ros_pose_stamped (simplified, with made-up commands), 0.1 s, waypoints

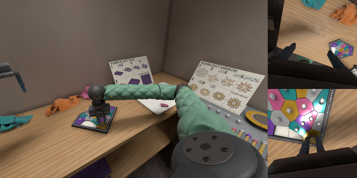R 598 -313 39, 0 1 -100, -58 -81 0, 20. L 788 -10 294, 0 0 -100, 0 -100 0, 110. Base. Camera 124 -70 551, 59 -64 -49, -74 -68 1
right_pose: {position: {x: 0.5983, y: -0.3128, z: 0.0388}, orientation: {x: -0.952, y: 0.305, z: 0.002, w: 0.002}}
right_gripper: {position: 0.0205}
left_pose: {position: {x: 0.7883, y: -0.0095, z: 0.2944}, orientation: {x: -1.000, y: 0.000, z: 0.001, w: 0.001}}
left_gripper: {position: 0.1100}
base: {forward: 0.0000, left: 0.0000, turn_left: 0.000}

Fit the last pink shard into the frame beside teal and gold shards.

right_pose: {position: {x: 0.5749, y: -0.3737, z: 0.0661}, orientation: {x: -0.952, y: 0.305, z: 0.002, w: 0.002}}
left_pose: {position: {x: 0.7880, y: -0.0092, z: 0.2948}, orientation: {x: -1.000, y: 0.000, z: 0.001, w: 0.001}}
base: {forward: 0.0003, left: -0.0003, turn_left: 0.000}
